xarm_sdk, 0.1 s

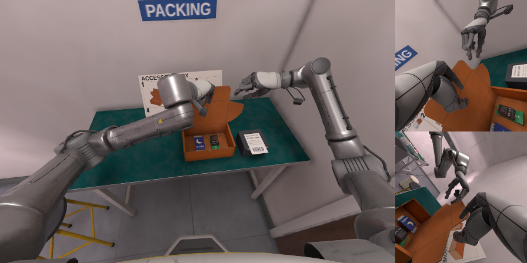R 654 -215 274, 33 56 -76, -13 83 55, 21, tips 14 24 134, 17 77 135, 7 47 80, -11 43 71. L 609 -64 267, 29 -12 -95, -75 59 -31, 13, tips 15 -29 134, 17 -71 135, 7 -47 80, -11 -43 71. Base. Head -3 50. Camera 133 -6 674, 64 -3 -77, -5 -100 0
right.set_servo_cartesian([653.7, -215.0, 274.5, 144.2, 20.2, 175.1])
right.set_gripper_position(176)
right.move_thumb(14.3, 24.3, 134.0)
right.move_index(16.6, 76.9, 135.1)
right.move_middle(6.9, 46.9, 80.1)
right.move_ring(-10.9, 43.3, 71.5)
left.set_servo_cartesian([609.5, -63.7, 266.7, -162.1, 4.6, -126.6])
left.set_gripper_position(110)
left.move_thumb(15.1, -29.5, 133.7)
left.move_index(16.5, -71.2, 135.0)
left.move_middle(7.1, -46.9, 79.7)
left.move_ring(-10.8, -43.2, 71.3)
base.move(0.0, 0.0, 0.0)
head.move(-2.9, 50.0)

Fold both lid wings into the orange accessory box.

right.set_servo_cartesian([661.0, -225.0, 274.3, 145.4, 24.1, 184.6])
right.set_gripper_position(172)
right.move_thumb(14.0, 25.0, 134.3)
right.move_index(15.7, 77.1, 135.1)
right.move_middle(6.8, 47.5, 80.0)
right.move_ring(-10.9, 43.3, 71.6)
left.set_servo_cartesian([612.4, -54.3, 298.7, -161.1, 0.6, -117.6])
left.set_gripper_position(68)
left.move_thumb(15.1, -34.5, 132.7)
left.move_index(16.5, -66.2, 134.0)
left.move_middle(7.1, -46.9, 78.7)
left.move_ring(-10.8, -43.0, 70.8)
head.move(-3.1, 50.0)
